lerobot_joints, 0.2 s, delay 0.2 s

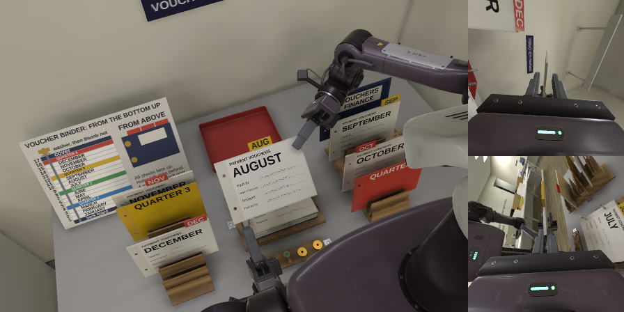R joints 80 33 -92 65 -75 66 -115, 482 -58 309, -47 82 -33, 57 0 -82, 4. L joints -22 14 -49 86 74 55 -59, 352 119 217, 82 0 57, -57 0 82, 25. Torso joints 830. Base. Camera 6 198 1034, 56 -12 -82, -33 -94 -9
{"right_j1.pos": 80.2, "right_j2.pos": 33.0, "right_j3.pos": -91.7, "right_j4.pos": 65.4, "right_j5.pos": -75.4, "right_j6.pos": 66.0, "right_j7.pos": -114.9, "right_grip.pos": 4, "left_j1.pos": -21.8, "left_j2.pos": 14.3, "left_j3.pos": -48.7, "left_j4.pos": 86.3, "left_j5.pos": 74.3, "left_j6.pos": 55.2, "left_j7.pos": -59.0, "left_grip.pos": 22, "t1.pos": 829.5, "forward.pos": 0.0, "left.pos": 0.0, "turn_left.pos": 0.0}

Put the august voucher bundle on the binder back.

{"right_j1.pos": 80.1, "right_j2.pos": 33.0, "right_j3.pos": -91.7, "right_j4.pos": 65.3, "right_j5.pos": -75.4, "right_j6.pos": 66.2, "right_j7.pos": -115.0, "right_grip.pos": 0, "left_j1.pos": -20.2, "left_j2.pos": 15.6, "left_j3.pos": -47.4, "left_j4.pos": 90.5, "left_j5.pos": 68.3, "left_j6.pos": 52.4, "left_j7.pos": -64.4, "left_grip.pos": 22, "t1.pos": 830.2, "forward.pos": 0.1, "left.pos": -0.1, "turn_left.pos": 0.0}
